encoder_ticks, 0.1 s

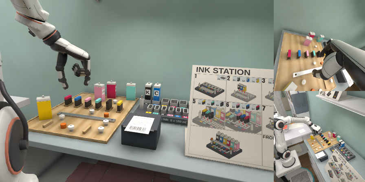R joints -31 6 109 -61 65 73, 588 179 158, 3 0 -100, 81 -59 3, 43, tips 22 22 177, 21 111 178, 9 62 105, -14 57 94, -30 55 84. Torso joints 472. Base. Camera -72 -251 347, 93 23 -28, 24 -97 2
1696,2121,3292,1351,2782,2874,43,22,22,177,21,111,178,9,62,105,-14,57,94,-30,55,84,472,0,0,2048

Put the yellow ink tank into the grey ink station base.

1619,2150,3259,1337,2893,2917,43,21,22,177,21,111,178,9,62,105,-14,57,94,-30,55,85,472,0,0,2048
